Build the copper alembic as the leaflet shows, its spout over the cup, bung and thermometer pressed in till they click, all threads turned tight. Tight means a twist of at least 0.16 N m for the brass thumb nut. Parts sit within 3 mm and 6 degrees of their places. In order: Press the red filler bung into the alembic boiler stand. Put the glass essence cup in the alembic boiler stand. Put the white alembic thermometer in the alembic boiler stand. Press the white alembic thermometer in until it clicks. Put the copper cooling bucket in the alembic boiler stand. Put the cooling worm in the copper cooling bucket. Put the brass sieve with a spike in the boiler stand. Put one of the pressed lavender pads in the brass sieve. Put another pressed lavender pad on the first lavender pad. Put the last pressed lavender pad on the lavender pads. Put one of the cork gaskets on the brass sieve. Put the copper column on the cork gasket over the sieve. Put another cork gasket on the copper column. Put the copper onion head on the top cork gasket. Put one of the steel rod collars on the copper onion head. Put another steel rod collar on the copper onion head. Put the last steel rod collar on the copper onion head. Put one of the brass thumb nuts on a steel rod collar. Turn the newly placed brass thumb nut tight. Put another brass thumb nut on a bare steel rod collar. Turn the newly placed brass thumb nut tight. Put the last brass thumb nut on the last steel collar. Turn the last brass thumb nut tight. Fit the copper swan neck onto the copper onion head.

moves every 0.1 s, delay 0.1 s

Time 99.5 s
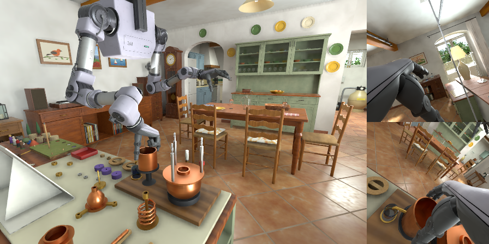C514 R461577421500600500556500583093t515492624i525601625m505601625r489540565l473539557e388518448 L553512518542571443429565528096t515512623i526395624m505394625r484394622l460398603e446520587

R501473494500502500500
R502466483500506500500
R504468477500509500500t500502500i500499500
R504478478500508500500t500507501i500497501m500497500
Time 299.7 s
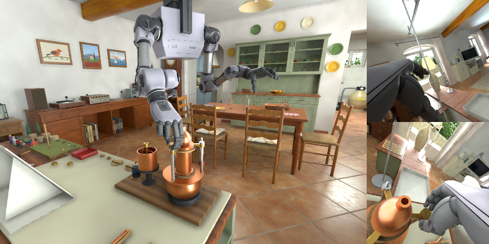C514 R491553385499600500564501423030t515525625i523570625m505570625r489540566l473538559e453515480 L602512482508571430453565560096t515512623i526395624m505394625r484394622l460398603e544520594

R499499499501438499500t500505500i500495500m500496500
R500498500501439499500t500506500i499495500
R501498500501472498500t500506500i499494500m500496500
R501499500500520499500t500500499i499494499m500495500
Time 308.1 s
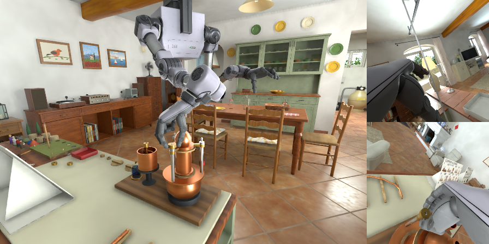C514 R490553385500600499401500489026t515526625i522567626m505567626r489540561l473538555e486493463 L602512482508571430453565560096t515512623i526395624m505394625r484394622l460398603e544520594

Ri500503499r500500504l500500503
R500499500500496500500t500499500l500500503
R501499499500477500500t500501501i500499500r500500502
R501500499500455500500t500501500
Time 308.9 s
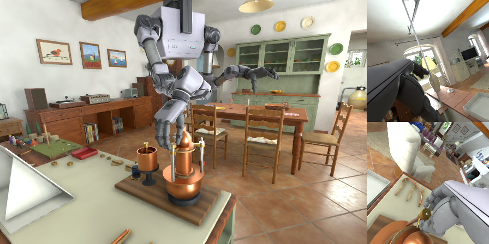C514 R491553384500600501454501411030t515524624i522569626m505569626r489540566l473538559e473512482 L602512482508571430453565560096t515512623i526395624m505394625r484394622l460398603e544520594

R499500501499438500500
R500499500499438499500
R500499500500439499500
R500499499500437499500
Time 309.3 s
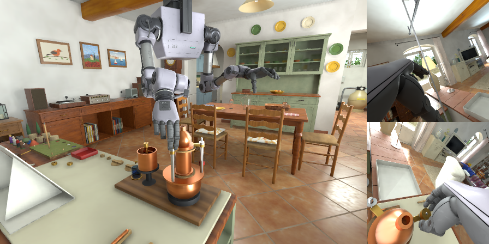C514 R491553385500600500528501404030t515524625i522569626m505569626r489540566l473538559e460516484 L602512482508571430453565560096t515512623i526395624m505394625r484394622l460398603e544520594

R500499499500437499500
R500499500501438499500t500502500i500497500m500498500
R500499500501437499500t500505500i499494500m500494500
R500498499501443498500t500505500i499494500
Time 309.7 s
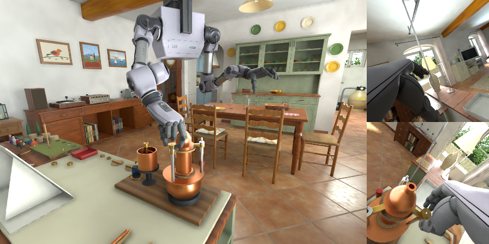C514 R490553385498600500596502471026t515526625i522567626m505567626r489540566l473538559e448507467 L602512482508571430453565560096t515512623i526395624m505394625r484394622l460398603e544520594

R501498499500481498500t500505500i499494500m500494500
R501499500500528499500t500500499i500498500m500494500
R500502503501555500500t500500499i500499499m500494499
R501501501500561499500t501503499i500496499m500499499
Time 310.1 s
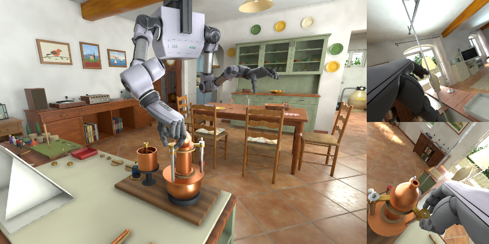C514 R491553385499600501590501456022t514526624i522564626m505562626r489540566l473538559e447509470 L602512482508571430453565560096t515512623i526395624m505394625r484394622l460398603e544520594

R500501500500562499500t501510498i499493498m500495497r500500499
R500501501500562500500t502517496i499491498m500493496r500500497l500500498
R500500500500562501500t503520495i499490497m500490496
R500500500499561501500i499490497r500500497l500500497
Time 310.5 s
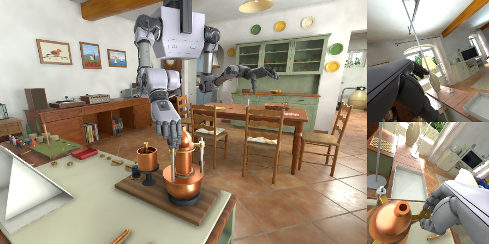C514 R491553385501600501522501403019t513528624i522563626m505562625r489540563l473538558e459516484 L602512482509571430453565560096t515512623i526395624m505394625r484394622l460398603e544520594

R501500500499561501500r500500497
R501500500500562501500l500500498
R501501500500562501500r500500497l500500498
R501500500500562501500t504515496i499492497m500491496
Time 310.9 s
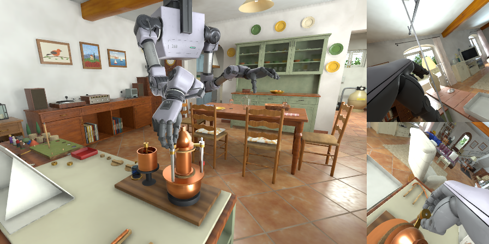C514 R491553384502600500448501415019t512529624i522562626m505562626r489540560l473538555e471513483 L602512482509571430453565560096t515512623i526395624m505394625r484394622l460398603e544520594

R500500500501559501500t503506499i500498500m500496499r500501500l500500501
R500500501501556501500t502500500i500501500m500499500r500500502
R500500502501528501500t503500500i500502500m500499499
R501500501501485501500t501499500m500500499
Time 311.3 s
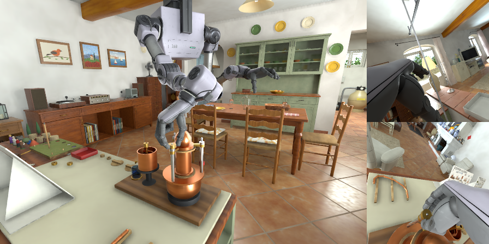C514 R491553384501600499403500477022t512527624i522564626m505565627r489540561l473538556e484497466 L602512482509571430453565559096t515512623i526395624m505394625r484394622l460398603e544520594

R500501502501454501500t501499500i500501500
R500500502500441500500t500497500i500503500m500501499
R500499500500439500500t501494500i501506500m500505500r500500501l500500501
R500500500500439500500t502497500m500506500r500500503l500500502
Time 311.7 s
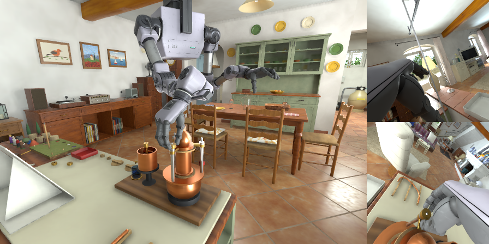C514 R491553385501600501445501417028t512524624i522567626m505567626r489540561l473538556e474511481 L602512482508571430453565560096t515512623i526395624m505394625r484394622l460398603e544520594

R500500500499439500500t502500500i500503500m500503500r500500504l500500503
R499500500499438499500
R499499499500439499500t501501500i500499500r500500502
R500499499500437499500l500500501
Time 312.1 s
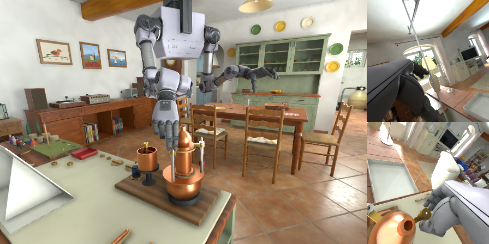C514 R490553385499600500529501404031t514524624i523570626m505570626r489540565l473538559e458516484 L602512482508571430453565560096t515512623i526395624m505394625r484394622l460398603e544520594

R500499500500438499500r500500501
R500500500501437499500m500499500
R500499499501439499500t500503500i500496500m500496500
R500499499501438499500t500505500i499494500m500494500
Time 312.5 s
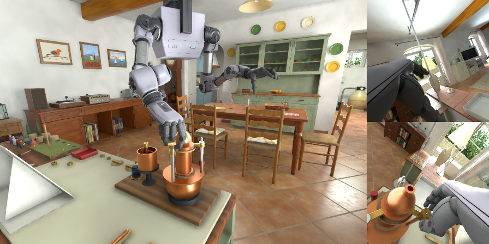C514 R490553385499600500592501462029t515524624i522569626m505569626r489540566l473538560e447509469 L602512482508571430453565560096t515512623i526395624m505394625r484394622l460398603e544520594

R500498500501449498500t500505500i499494500m500494500
R500497499502471498500t500505500i499494500m500494500
Rt500500499i500498500m500494500
R500499501501499500500t500503499i500496499m500498499
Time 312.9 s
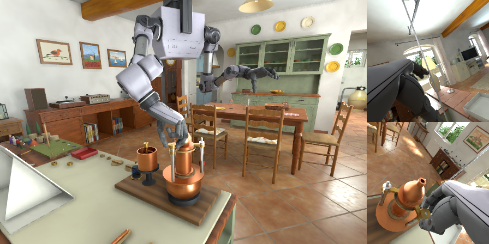C514 R491553385500600500600500508022t515527625i522564626m505563626r489540566l473538560e451499458 L602512482508571430453565560096t515512623i526395624m505394625r484394622l460398603e544520594

Rt501510498i499493498m500496498r500500499l500500499
R500500500t501515497i499492498m500495497r500500497l500500497
Rt502516496i499491497m500493497
Rt501513496i499492497m500494497r500500497
